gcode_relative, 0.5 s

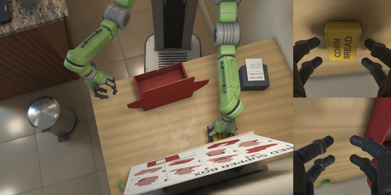R 532 -322 131, 21 34 -92, -36 90 25, 25, tips 18 -21 147, 18 20 146, -18 21 147, -18 -21 146. L 732 195 40, 34 0 -94, 2 100 0, 70, tips 19 43 146, 18 -43 147, -18 -43 147, -18 43 147. Base. Camera 903 -55 1253, -29 -8 -95, -1 100 -8

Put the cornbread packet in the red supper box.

T1 G91 G1 X-0.5 Y0.0 Z0.3 A0.0 B0.0 C0.0 S24.7
T2 G91 G1 X5.6 Y0.6 Z-16.5 A0.0 B0.0 C0.0 S71.0
T2 M100 (thumb) 0.0 0.5 0.0
T2 M100 (index) 0.0 -0.5 0.0
T2 M100 (middle) 0.0 -0.9 0.0
T2 M100 (ring) 0.0 -0.3 -1.0
